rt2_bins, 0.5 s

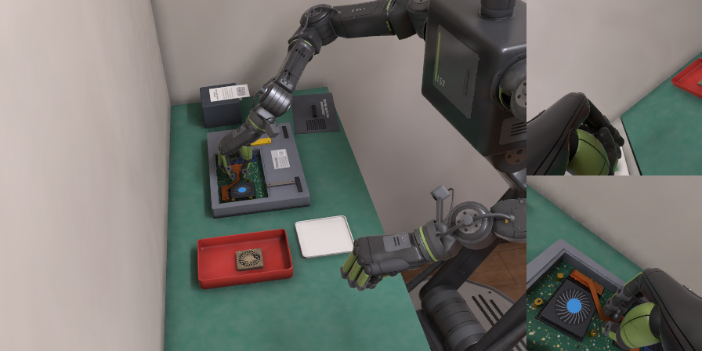R 541 -235 828, 6 4 -100, 99 -15 6, 4, tips 15 35 125, 23 53 126, 7 54 125, -10 43 56, -22 42 51. L 447 340 977, 40 -12 -91, -88 25 -42, 0, tips 22 -44 81, 17 -48 125, 6 -44 74, -10 -40 66, -22 -39 60. Base. Camera 727 1036 1769, -16 -79 -60, -96 25 -8

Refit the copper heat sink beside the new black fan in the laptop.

0 128 128 128 128 128 128 187 127 118 128 128 142 128 128 140 129 128 127 132 127 127 131 128 128 128 128 128 128 255 128 128 128 128 128 128 128 128 128 128 128 128 128 128 128 128 128 128
